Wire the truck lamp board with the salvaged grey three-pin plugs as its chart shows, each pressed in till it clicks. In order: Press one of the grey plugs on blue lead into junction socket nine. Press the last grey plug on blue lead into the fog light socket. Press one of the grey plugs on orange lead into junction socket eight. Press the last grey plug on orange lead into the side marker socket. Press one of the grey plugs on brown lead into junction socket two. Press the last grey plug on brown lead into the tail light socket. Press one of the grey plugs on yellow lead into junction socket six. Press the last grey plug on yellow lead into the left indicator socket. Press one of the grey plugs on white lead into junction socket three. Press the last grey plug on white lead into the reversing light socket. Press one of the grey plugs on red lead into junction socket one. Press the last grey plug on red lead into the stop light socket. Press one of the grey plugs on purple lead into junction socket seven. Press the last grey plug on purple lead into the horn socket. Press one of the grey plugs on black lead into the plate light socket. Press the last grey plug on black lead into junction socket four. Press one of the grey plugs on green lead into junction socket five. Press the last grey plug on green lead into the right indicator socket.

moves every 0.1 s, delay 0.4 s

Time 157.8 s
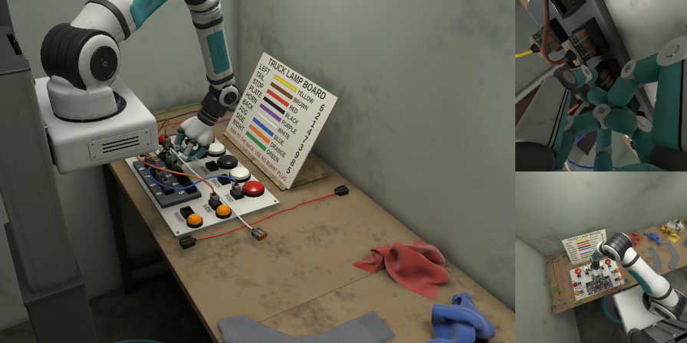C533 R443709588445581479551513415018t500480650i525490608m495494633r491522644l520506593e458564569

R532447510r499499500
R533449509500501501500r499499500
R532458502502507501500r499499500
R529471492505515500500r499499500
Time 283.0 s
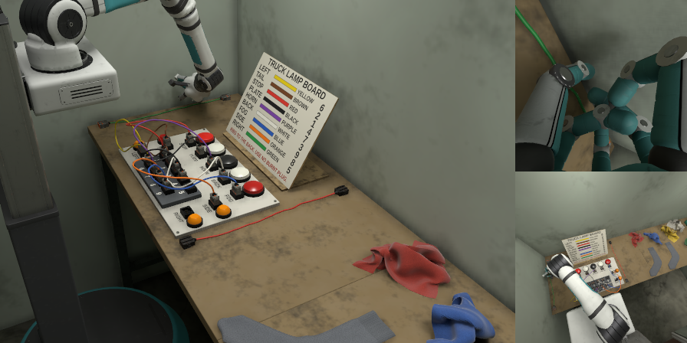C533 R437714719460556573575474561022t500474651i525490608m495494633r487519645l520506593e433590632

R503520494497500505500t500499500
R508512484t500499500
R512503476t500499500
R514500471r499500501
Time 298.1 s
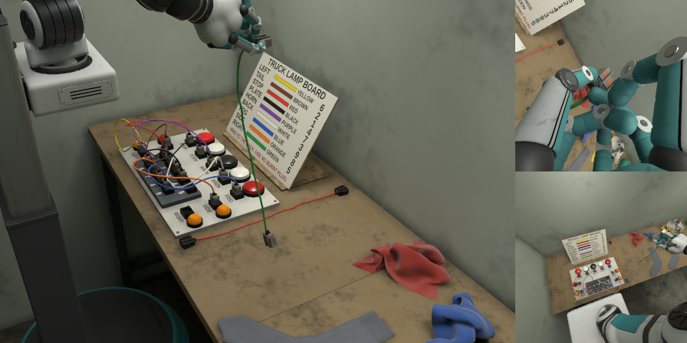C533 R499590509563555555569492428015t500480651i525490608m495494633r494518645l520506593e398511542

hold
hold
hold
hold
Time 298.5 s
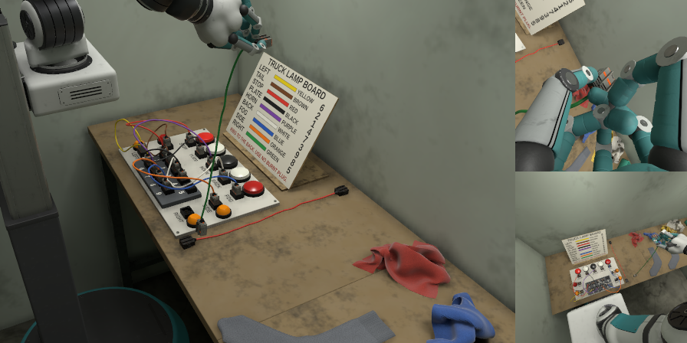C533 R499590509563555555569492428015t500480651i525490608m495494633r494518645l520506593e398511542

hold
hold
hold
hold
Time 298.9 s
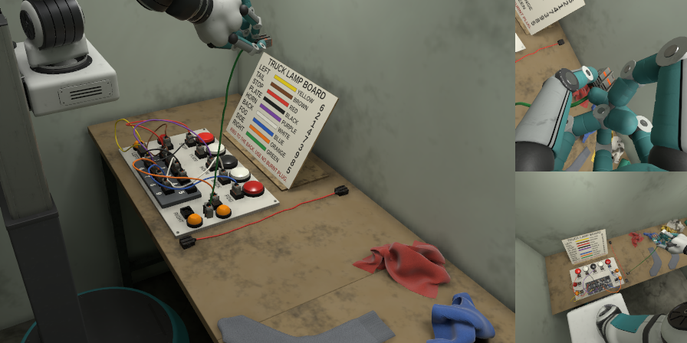C533 R499590509563555555569492428015t500480651i525490608m495494633r494518645l520506593e398511542

hold
hold
hold
hold
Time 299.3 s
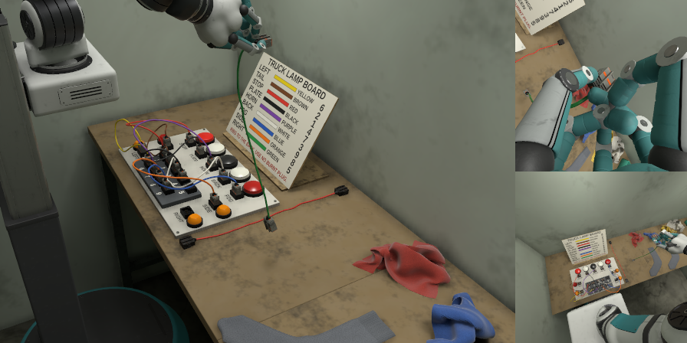C533 R499590509563555555569492428015t500480651i525490608m495494633r494518645l520506593e398511542

hold
hold
hold
hold
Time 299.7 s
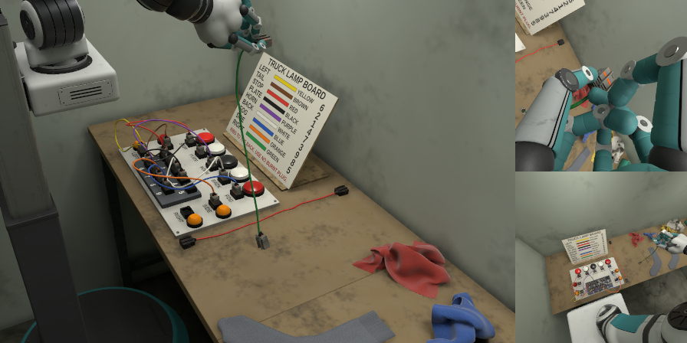C533 R499590509563555555569492428015t500480651i525490608m495494633r494518645l520506593e398511542

hold
hold
hold
hold
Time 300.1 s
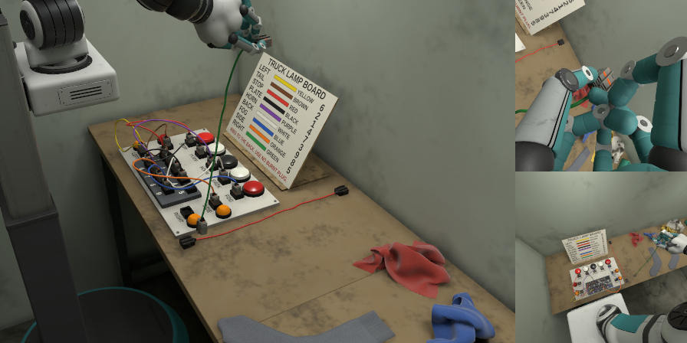C533 R499590509563555555569492428015t500480651i525490608m495494633r494518645l520506593e398511542

hold
hold
hold
hold
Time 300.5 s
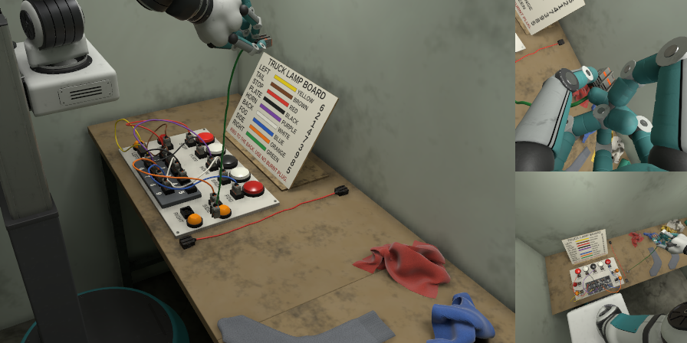C533 R499590509563555555569492428015t500480651i525490608m495494633r494518645l520506593e398511542

hold
hold
hold
hold
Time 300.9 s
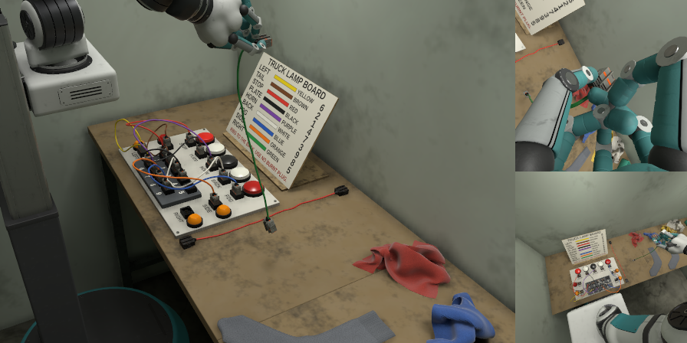C533 R499590509563555555569492428015t500480651i525490608m495494633r494518645l520506593e398511542

hold
hold
hold
hold
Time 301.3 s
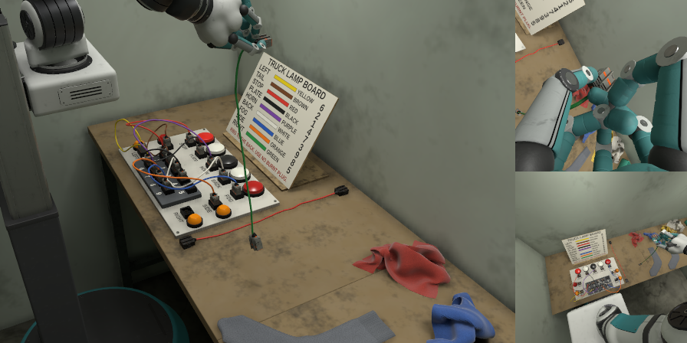C533 R499590509563555555569492428015t500480651i525490608m495494633r494518645l520506593e398511542

hold
hold
hold
hold
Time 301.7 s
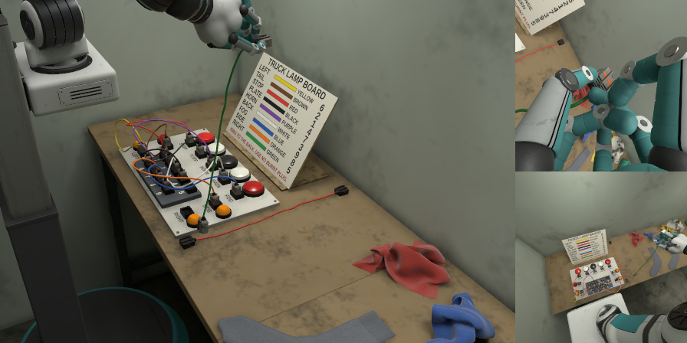C533 R499590509563555555569492428015t500480651i525490608m495494633r494518645l520506593e398511542

hold
hold
hold
hold
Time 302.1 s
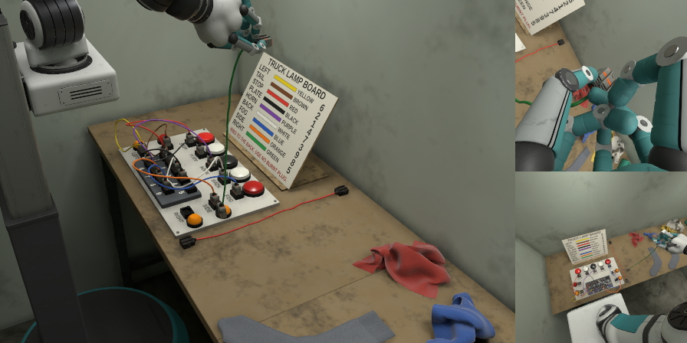C533 R499590509563555555569492428015t500480651i525490608m495494633r494518645l520506593e398511542

hold
hold
hold
hold
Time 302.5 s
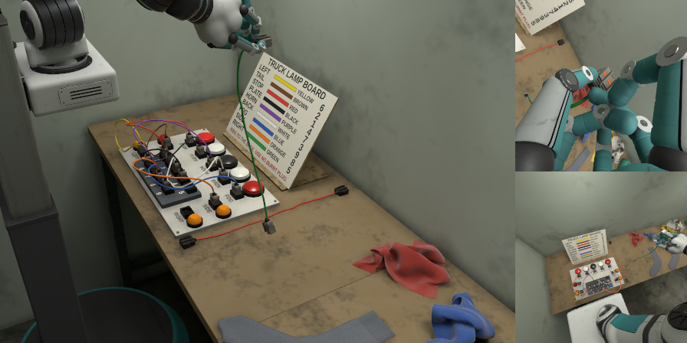C533 R499590509563555555569492428015t500480651i525490608m495494633r494518645l520506593e398511542

hold
hold
hold
hold
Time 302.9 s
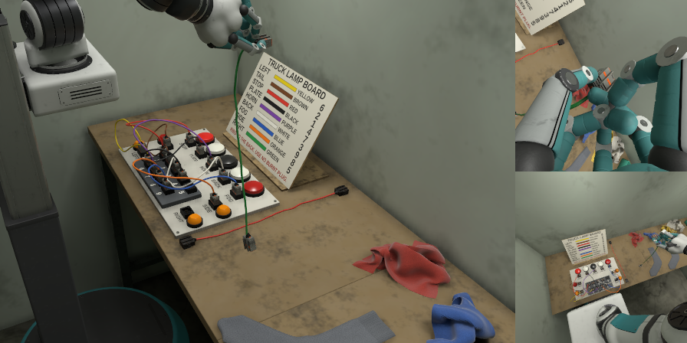C533 R499590509563555555569492428015t500480651i525490608m495494633r494518645l520506593e398511542

hold
hold
hold
hold
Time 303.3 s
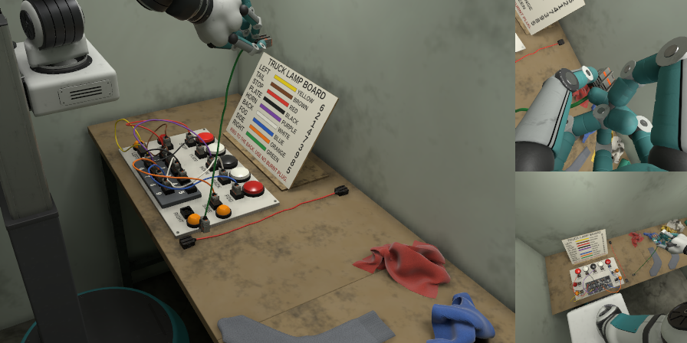C533 R499590509563555555569492428015t500480651i525490608m495494633r494518645l520506593e398511542

hold
hold
hold
hold
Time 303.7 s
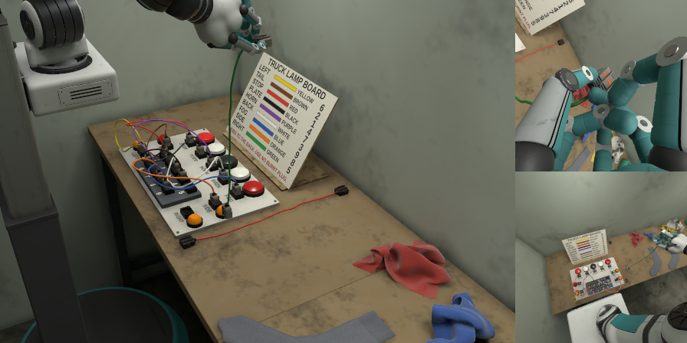C533 R499590509563555555569492428015t500480651i525490608m495494633r494518645l520506593e398511542

hold
hold
hold
R501512501500498501500
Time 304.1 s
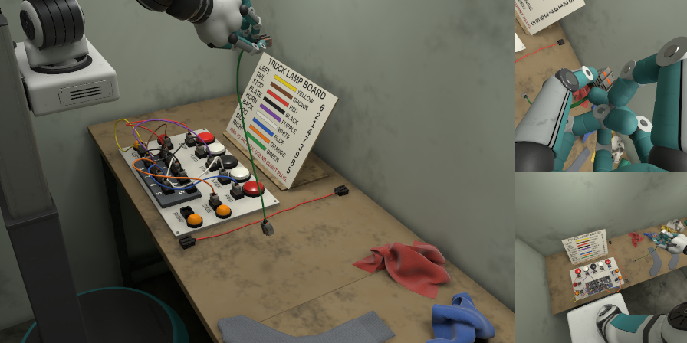C533 R499590509563555555569492428015t500480651i525490608m495494633r494518645l520506593e398511542

R503526502500497501500
R507538504500497502500
R509543507500496502500
R514542514499495502500
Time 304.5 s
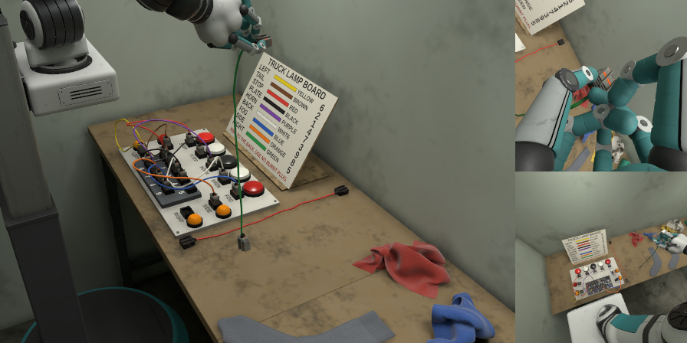C533 R499590509563555555569492428015t500480651i525490608m495494633r494518645l520506593e398511542

R518538521499494501500
R522532527499492500500
R524528530500492500500
R524527532500492500500
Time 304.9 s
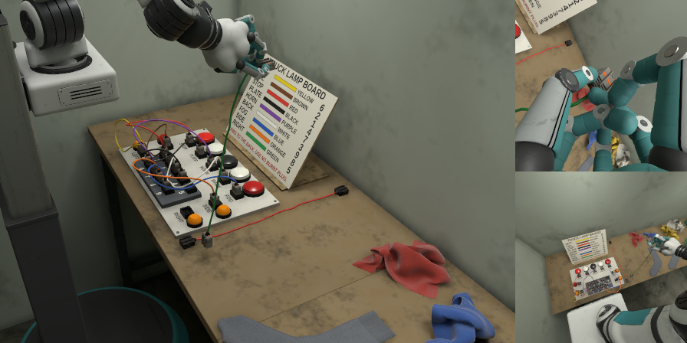C533 R502606511559556559573494432015t500480651i525490608m495494633r494518645l520506593e406515535

R521527534499492500500
R516526536498493502500
R510527537496494503500
R501527539493495505500
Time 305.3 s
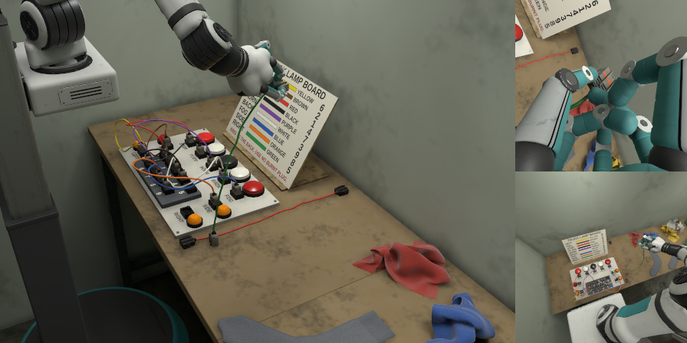C533 R513623524550557565581494442015t500480651i525490608m495494633r494518645l520506593e421523531

R494526540491496507500
R488525539491496507500
R482526536490497508500
R475525531487500511500
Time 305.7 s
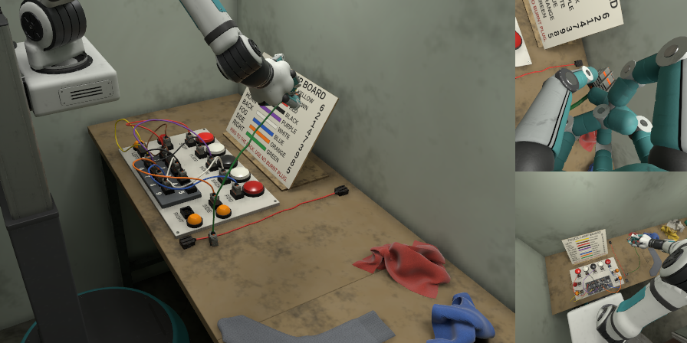C533 R519635540541562567587495452015t500480651i525490608m495494633r494518645l520506593e429526535

R469523526484502514500
R463521521483505516500
R460520516482507517500
R459520513482507517500
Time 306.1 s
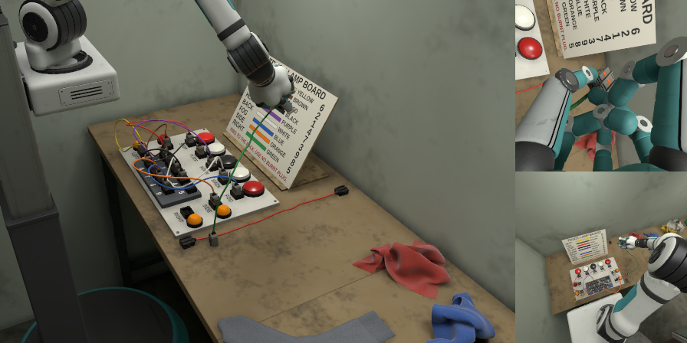C533 R513648556529576559590500457015t500480651i525490608m495494633r494518645l520506593e430524544

R459520512482507517500
R461521511482507517500
R463521509481507517500
R463523506482508519500
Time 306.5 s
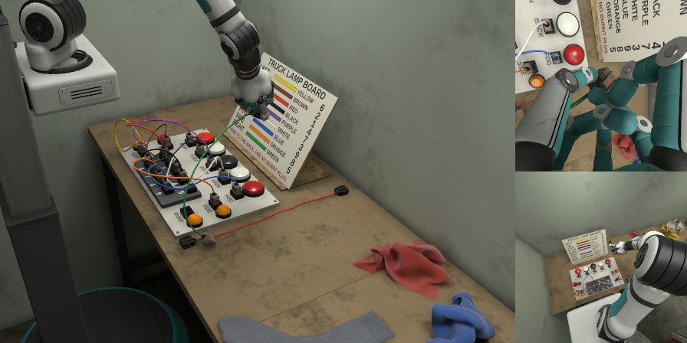C533 R499657563514591538586508450015t500480651i525490608m495494633r494518645l520506593e427521551

R462525503484509520500
R463528500485510521500
R465531499484510523500
R469533498485509522500
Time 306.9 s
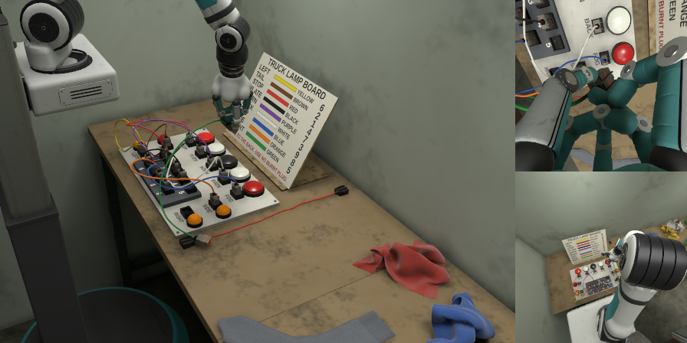C533 R481667568492599511578513438015t500480651i525490608m495494633r494518645l520506593e428521560

R474535498487508519500
R481539498492506512500
R489542498
R494538499
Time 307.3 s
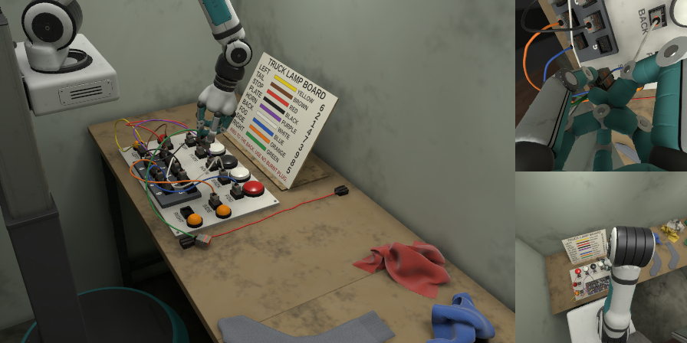C533 R464679568461592491562519424015t500480651i525490608m495494633r494518645l520506593e442532568

R497530500
R499517500
hold
hold
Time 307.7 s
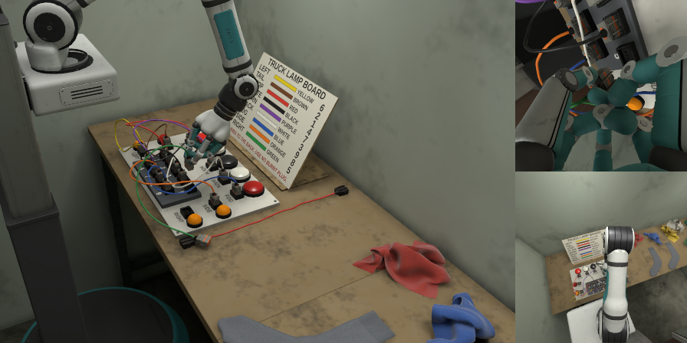C533 R456696567443581484552520417015t500480651i525490608m495494633r494518645l520506593e456550572

hold
hold
R500499499
hold
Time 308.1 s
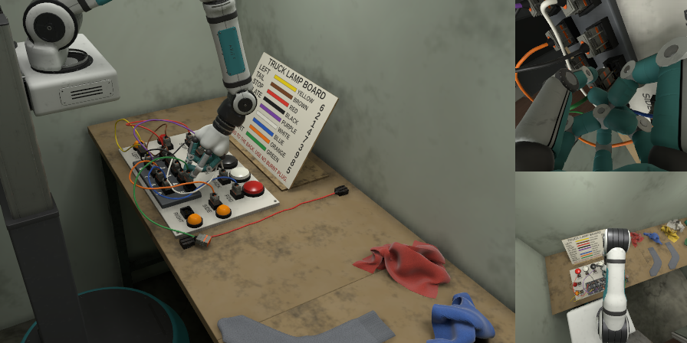C533 R455705567443581484552520417015t500480651i525490608m495494633r494518645l520506593e460557572

hold
R499504498499500500500
R499509498
R499508499
R499505499
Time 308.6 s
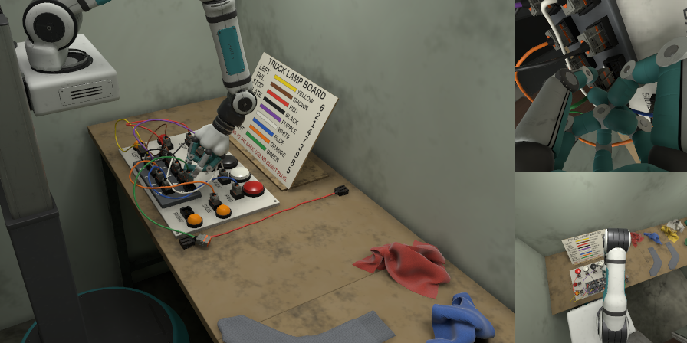C533 R455705567444581484552520417015t500480651i525490608m495494633r494518645l520506593e460557572

R499504499
R500504499
R500504499502499502500
R500505498503499502500
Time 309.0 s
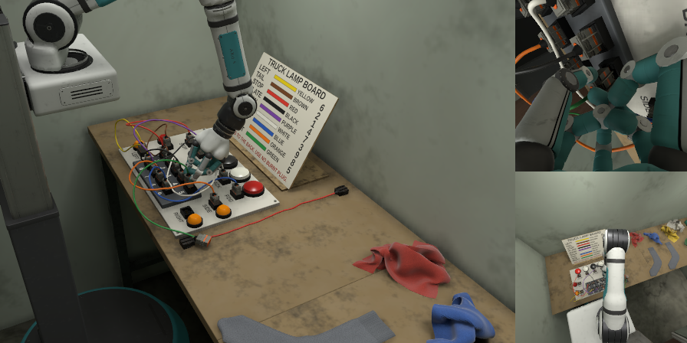C533 R455708567444581483552519417015t500480651i525490608m495494633r494518645l520506593e461560572

R498506500498500498500
R497505502493500496500
R498506499500500499500
R499507496508500503500
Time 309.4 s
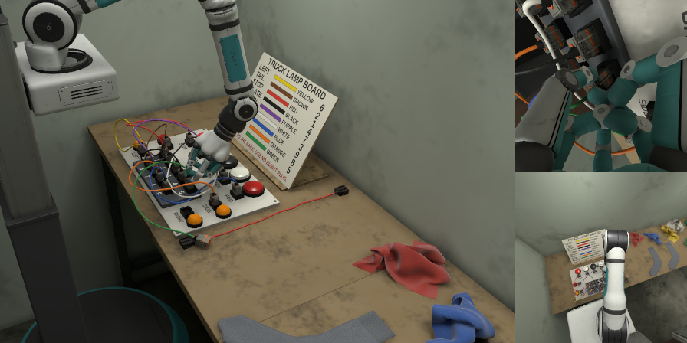C533 R455709567442580484552521417015t500480651i525490608m495494633r493517644l520506593e462562572

R498506498501501500500
R497505501492500496500
R498505500499500499500
R499506497508500504500
